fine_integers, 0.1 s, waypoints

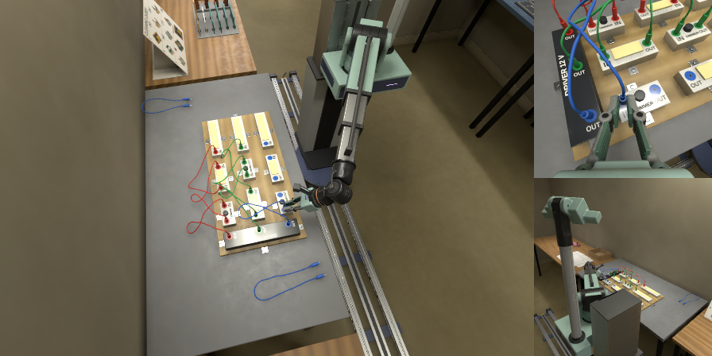R 602 -475 71, -25 -67 -70, -94 35 0, 12. Base. Camera 1062 -665 1096, -50 12 -86, 22 98 0
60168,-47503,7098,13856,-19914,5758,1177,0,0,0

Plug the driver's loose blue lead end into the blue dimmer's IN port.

60168,-47503,5298,13876,-19946,5729,0,0,-5,-1
